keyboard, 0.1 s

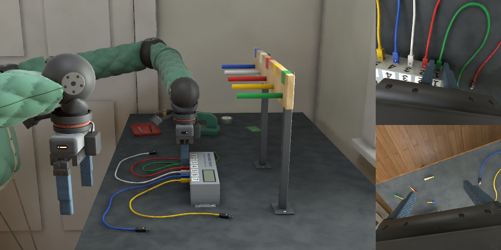R -202 355 786, 0 100 0, 8 0 100, 110. L -12 490 1300, 0 100 0, -1 0 100, 20. Camera 528, 0 28 96, 100 1 0

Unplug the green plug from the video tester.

L> x20
